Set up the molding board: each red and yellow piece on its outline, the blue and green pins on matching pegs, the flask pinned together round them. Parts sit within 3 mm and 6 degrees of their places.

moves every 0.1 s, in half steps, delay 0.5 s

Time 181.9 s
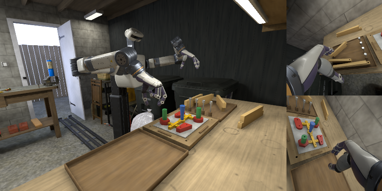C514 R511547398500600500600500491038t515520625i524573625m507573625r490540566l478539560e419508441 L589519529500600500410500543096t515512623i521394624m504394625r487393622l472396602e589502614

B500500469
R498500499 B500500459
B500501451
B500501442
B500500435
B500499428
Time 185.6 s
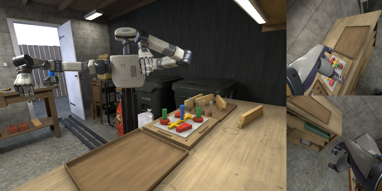C514 R350547434500600500551500414038t515520625i524573625m507573625r490540566l478539560e329508534 L501519448500600500481500598096t515512623i523395624m505394625r489448604l473439606e570502498

L540512501t500486501i500514501m500512500e538488529
L569520501500496500500t500487500i501511500m500512500e556500542
L592528502500494500500t500488500i501511500m500512500e565516552
L605534503500492500500t500487500i500510500m500512500
L609536502500492500500t500498500i499500500m500504500
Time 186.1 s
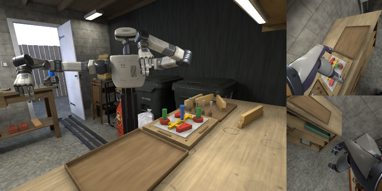C514 R350547434500600500551500414038t515520625i524573625m507573625r490540566l478539560e329508534 L501519448500600500481500598096t515511623i523397625m506396625r490460567l479461560e570502498

L611536501500492500500t500488499i499505499m500505499r500499499l500499499
L611536501500492500500t500497500i500504500m500505500r500499500l500499500
L611536503500492500500t500497500
L611536503500492500500t501486498i500507499m500508499r500500499l501500499
L611538501500490500500t499500500i500501500m500501500r500501500l501501500
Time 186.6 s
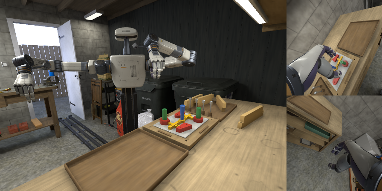C514 R350547434500600500551500414038t515520625i524573625m507573625r490540566l478539560e329508534 L519525448500600500477500597057t515489624i524419626m506416625r490460566l479461560e584504509

L611536501500490500500t500503500
L611536501500492500500r500500501l500500501
L611536503499492498500
L611536503499492498500
L611536501500492500500
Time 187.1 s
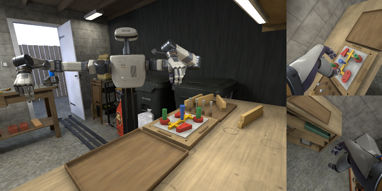C514 R350547434500600500551500414038t515520625i524573625m507573625r490540566l478539560e329508534 L547534449500600500470500595040t515480624i523424625m506424625r490459566l479460559e598512527

L611536501500492500500
L609536502500492500500
L611536503500492500500e508500535
L611536501498492499500e506498527
L609536502498490499500
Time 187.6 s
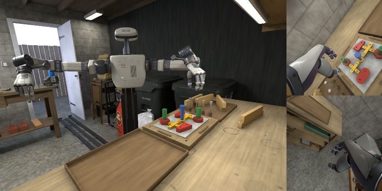C514 R350547434500600500551500414038t515520625i524573625m507573625r490540566l478539560e329508534 L579544449500600500462500593044t515483624i523424626m506423625r490460566l479461560e606517546

L609536502500490500500
L611536501500492500500
L611536501499492498500
L609538504499492498500
L609536504499492498500
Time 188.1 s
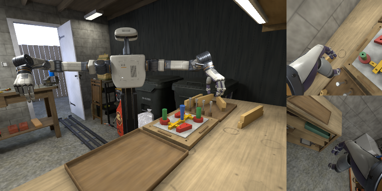C514 R350547434500600500551500414038t515520625i524573625m507573625r490540566l478539560e329508534 L604553450500600500457500590044t515483624i523424626m506423625r490460567l479461560e607518553

L611536501500492500500
L608534500498492501500
L602534499499492498500
L590534501499492498500e482504445
L563530500499494498500
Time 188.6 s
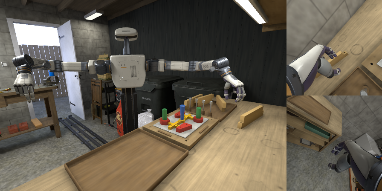C514 R350547434500600500551500414038t515520625i524573625m507573625r490540566l478539560e329508534 L632562450500600500450499587044t515483624i523424626m506423625r490460567l479461560e607520553

L537522500
L512514499
L504504499
hold
hold
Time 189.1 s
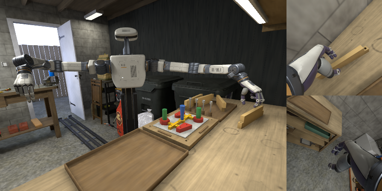C514 R350547434500600500551501414038t515520625i524573625m507573625r490540566l478539560e329508534 L659571451499600500445499583044t515483624i523424626m506423625r490460567l479461560e604523541

hold
hold
L496508501t500495500i500505500m500505500
L496516501
L496532501i500506500m500505500
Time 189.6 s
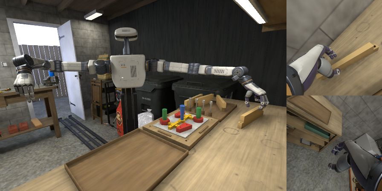C514 R350547434500600500551500414038t515520625i524573625m507573625r490540566l478539560e329508534 L664574451500600500443500582044t515483624i523424626m506423625r490460567l479461560e602524537

L498542501t500497500i500506500m500505500
L500540500t500497500i500506500m500505500
L500528500t500497500i500506500m500505500
L500514500t499497500i500506500m500505500
Lt499497500i500506500m500505500
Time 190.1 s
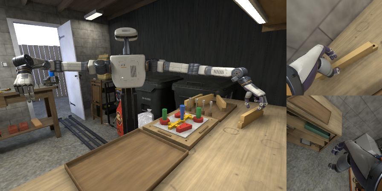C514 R350547434500600500551500414038t515520625i524573625m507573625r490540566l478539560e329508534 L663576451500600500443500582035t515479624i523428626m506428625r490460567l479461560e602524538

Lt500496500i500501499m500505500
Lt500496500m500505500
Lt500496500m500505500
Lt500497499i500502500m500502499
Lt501487496i499507498m500507496r500500497l500500498
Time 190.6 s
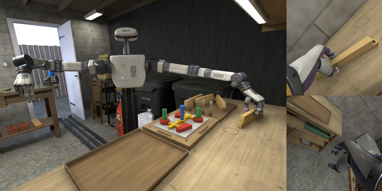C514 R350547434500600500551500414038t515520625i524573625m507573625r490540566l478539560e329508534 L663584451500600500443500582023t515474624i524437626m506436625r490460567l479461560e601527537

Lt502477492i498511497m499511494
Lt503475491i498512496m499513494r500500497l501500497
Lm499514494r500500497
Li499512496r500500497l501499497
Lr500500497
L500498500r500500497l500500498
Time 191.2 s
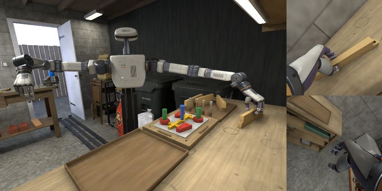C514 R350547434500600500551500414038t515520625i524573625m507573625r490540566l478539560e329508534 L663584451500600500443500582016t515471624i523439625m506439625r490460566l479461559e601527537

L500488500t502475491r500499497l500500498
L496474499
L476458490500498500500r500499498l500499498
L451454481502496501500
L424462468505496503500
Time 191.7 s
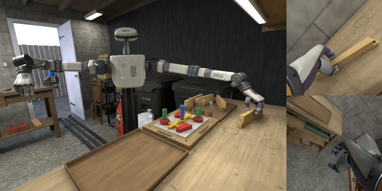C514 R350547434500600500551500414038t515520625i524573625m507573625r490540566l478539560e329508534 L663584451500600500443500582014t515470624i524440625m506440625r490460561l479460555e601527537

L410476464506496505500r499499499l500499499
L400488458506494507500
L398494459506494507500e494492481
L398494459506494505500r500499499
L401492460507494504500
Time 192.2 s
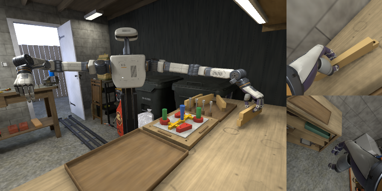C514 R350547434500600500551501414038t515520625i524573625m507573625r490540566l478539560e329508534 L658577449500600501442499582014t515470624i524440625m506440625r490459557l479459552e603525539

L399492461508494506500
L398492459506494507500
L398494459506494505500
L399494461506496505500e475496449
L401494460506496507500e470494448
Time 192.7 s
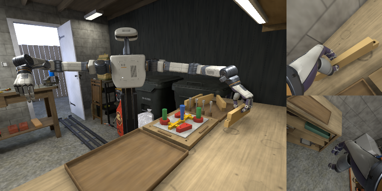C514 R350547434500600500551501414038t515520625i524573625m507573625r490540566l478539560e329508534 L634574439495600505439493579014t515469624i524440625m506440626r490458556l478458551e602523537

L401492460506494507500e465494446
L398494459506494507500
L401494460506494505500
L410496464506494505500
L422498469506496505500
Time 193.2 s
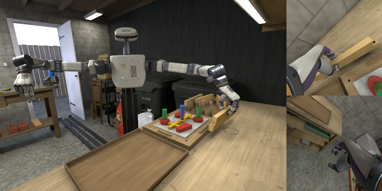C514 R350547434500600500551501414038t515520625i524573625m507573625r490540566l478539560e329509533 L606573428490599511435485574014t515469624i524440625m506440626r490457556l478458551e595523524

L446506478
L470510490502498501500
L491510498
hold
hold
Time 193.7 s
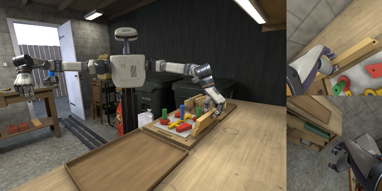C514 R350547434500600500551501414038t515520625i524573625m507573625r490540566l478539560e329508534 L584572419485598515432479570014t515469624i524440625m506440626r490457556l478458551e587523512

hold
L500498500499502502500
L501502504497502505500
L501506504497500505500
L501508504
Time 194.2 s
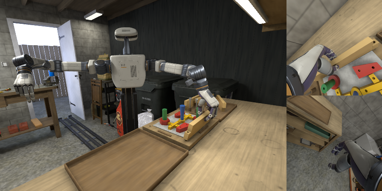C514 R350547434500600500551501414038t515520625i524573625m507573625r490540566l478539560e329508534 L576574417484597517431477569014t515469624i524440625m506440626r490457556l478458551e582524508

L504506499
L505504496498500499500
L501502498494500495500
L495500504489500491500
L492500509486500487500e521496521
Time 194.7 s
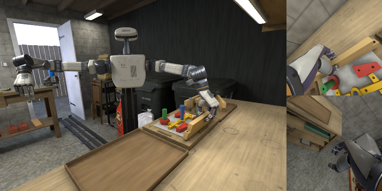C514 R350547434500600500551500414038t515520625i524573625m507573625r490540566l478539560e329508534 L576575417481597515432476569014t515469624i524440625m506440626r490457556l478458551e583525509

L491500511485500486500
L492500509487500485500
L492504509488500487500
L495504506491500492500t502476491i497513495r500499500
hold
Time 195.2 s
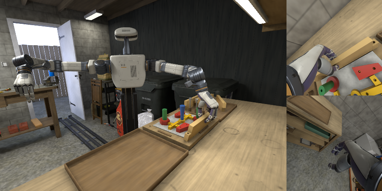C514 R350547434500600500551500414038t515520625i524573625m507573625r490540566l478539560e329508534 L576577417487599509431484571014t515469624i524440625m506440626r490457556l478458551e585526511

hold
L500500500
hold
L501502502t501482494i499509497m500510495
L501500502t500494498i500503499m500504498
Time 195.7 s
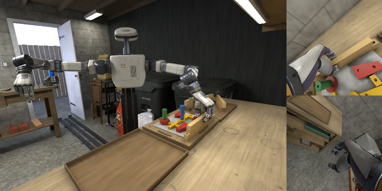C514 R350547434500600500551500414038t515520625i524573625m507573625r490540566l478539560e329508534 L574577418496600500430497571014t515469624i523440625m506440625r490457556l478458551e588526515

Lt500501500i500499500m500499500
L500498500t500503500i500497500m500497500
L500496500t500504500i500495500m500495500
L500486500t500508500i500491500m500489500r500502503l501502502
L500474500t500505500m500491500r500501503l501503503
L500450500t500502500i501495500r500502506l500502505
L500428500r500501504
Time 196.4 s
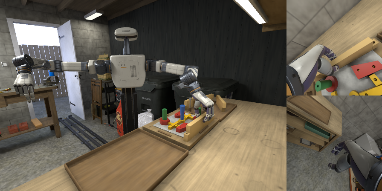C514 R350547434500600500551500414038t515520625i524573625m507573625r490540566l478539560e329508534 L574577418496600501430496571017t515471624i523439625m506440625r490457556l478458551e588526515

L500414500l500500503
L500416500r500500502
L500434500r500500502l501500502
L499456498r500500502e499474498
L499480498r500500502l500500502
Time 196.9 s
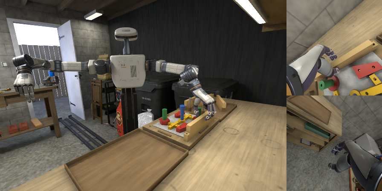C514 R350547434500600500551500414038t515520625i524573625m507573625r490540566l478539560e329508534 L575572418495600501430496571034t515478624i523430625m506428625r490459560l479461554e589524515

Ll500500501
hold
hold
B499499504
Lr500501501 B495496515
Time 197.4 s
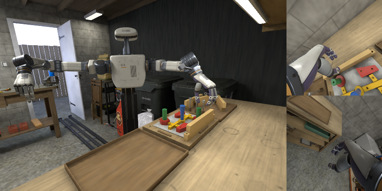C514 R350547434500600500551500414038t515520625i524573625m507573625r490540566l478539560e329509534 L574553418495600500430496571034t515478624i524429625m506428625r490459564l479461559e588516514

B489493530
B482489546
B477486559
B474484568
B472485572
L498500499 B470487574
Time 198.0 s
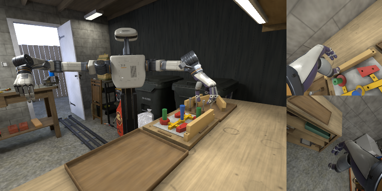C514 R351547432500600500553501415038t515520625i524573625m507573625r490540566l478539560e329509532 L576553420495600501429496570034t515478624i524429625m506428625r490460566l478461559e589516516

B471489571
B474491565
B479494553
B484497540
B490498525
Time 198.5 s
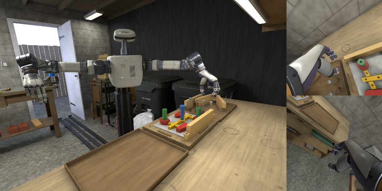C514 R374547421500600500570501428038t515520625i524573625m507573625r490540566l478539560e332509514 L597553457496600499416497554034t515478624i524429625m506428625r490460566l479461559e589516553

hold
hold
hold
hold
hold
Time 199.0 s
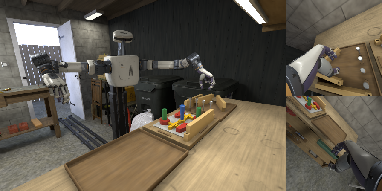C514 R402547418499600500583501445038t515520625i524573625m507573625r490540566l478539560e341509499 L611553500496600498406497535034t515478624i524429625m506428625r490460566l479461559e584516592

hold
hold
hold
hold
hold
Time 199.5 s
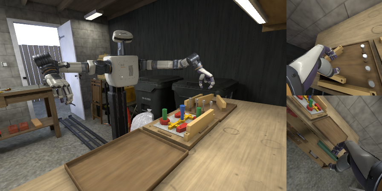C514 R404547417500600500584501446038t515520625i524573625m507573625r490540566l478539560e342509498 L612553503496600499406496533034t515478624i524429625m506428625r490460566l479461559e583516595

L497506511500506500500t500499500i500501500m501502500
L493516527500512500500t501494499i499502500m500504499r500500499
L490530551501522498500t500496500i500504500m500504500r500499500
L485540569501530496500t500494499i500503500m500503499r500500499
L481548585501536496500t501485496i499508498m500508497r500500497l501499498
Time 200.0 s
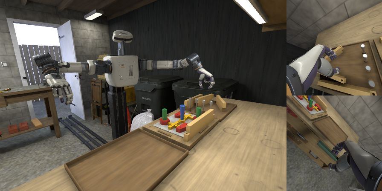C514 R404547417500600500584500446038t515520625i524573625m507573625r490540566l478539560e342509498 L612553503496600499406496533034t515478624i524429625m506428625r490460566l479461559e583516595

L478554590499538498500t500498500i500501500m500502500r499500500l501500500
L479554585499538498500t501492498i500505499m500505499r500499499l500500499
L483548576499534498500t499509503i501497501m500496502r500500502l500500501
L488538551499522498500l500500501
L493528527500512500500i500496501
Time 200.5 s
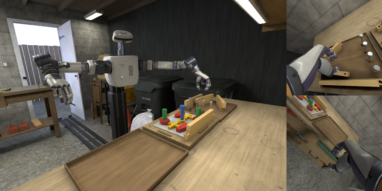C514 R404547417500600500584500446038t515520625i524573625m507573625r490540566l478539560e342509498 L610560514498600500413498549023t515471623i524433625m506433624r490460566l479461559e585519607

L496516509
hold
hold
L500500500
hold
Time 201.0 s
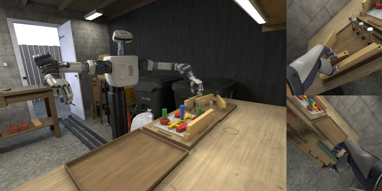C514 R404547418500600500584500446038t515520625i524573625m507573625r490540566l478539560e342509498 L605572532500600499429501571025t515473624i524433625m506433625r490460566l479461559e583523633

L499504498
L501508498
L501516498e501500496
L501526498e501500496
L499528498
L500522500
L500512500
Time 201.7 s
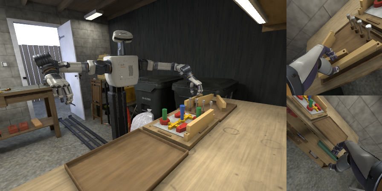C514 R404547417500600500584500446038t515520625i524573625m507573625r490540566l478539560e342509498 L605573532500600500429500571026t515474625i524433625m506433625r490460566l479461560e583523634

hold
L500510500
Lm501497501
hold
Lt500493500i500504500m500502501
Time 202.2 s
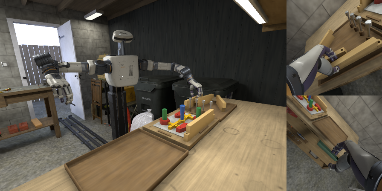C514 R404547417500600500584500446038t515520625i524573625m507573625r490540566l478539560e342509498 L606578532500600499429501571025t515474625i524433625m506434625r490460566l479461560e583523633

L500512500m500503501
L500514500t500494500i500505500m500503501
Lt500500499i500505500m500499500
Lt501497499i500501500m501500500
Lt501486496i499503498m500504498r500500499l500500499
Lt502476492i499508497m500509497r500500497l500500497
Lt503472489i498513495m499513495l501500497
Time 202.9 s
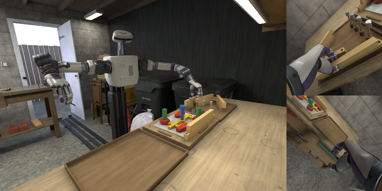C514 R404547418500600500584500446038t515520625i524573625m507573625r490540566l478539560e342509498 L606578532501600499429502571018t515470625i524436625m506436625r490460566l479461560e583524633

Lr500500497
L499514502m499512496r500500497l501499498
Lr500500497l501499498
Lr500500497l500500498
Lr500500497l500500498
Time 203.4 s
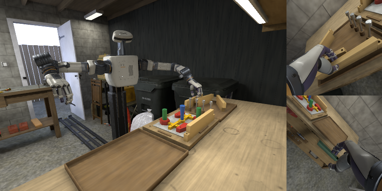C514 R404547418500600500584500446038t515520625i524573625m507573625r490540566l478539560e342509498 L606578532501600498429502571015t515467624i524437625m506437624r490460564l478461558e583524633

hold
L501508502r500499498l500499498
L501494502
L501468502
L502432499503500503500m500512495r499499499l500499499
